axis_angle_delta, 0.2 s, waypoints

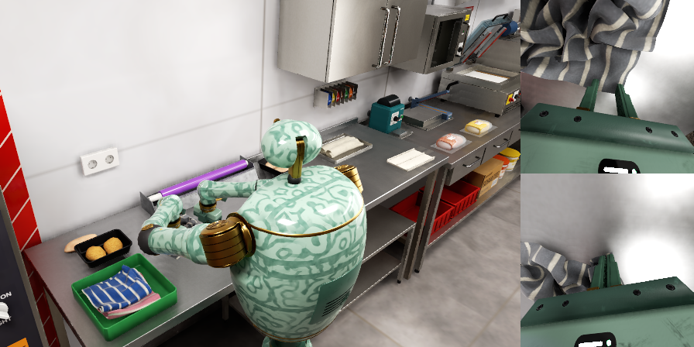R 556 -70 17, 8 0 -100, -95 -30 -8, 2. L 528 107 20, 0 -1 -100, -96 -28 0, 31. Base. Camera -669 768 1105, 64 -59 -48, -67 -75 3

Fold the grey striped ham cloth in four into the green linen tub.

right position: 0.1 0.0 -0.3; gripper: 0.6
left position: 0.0 0.0 -0.3
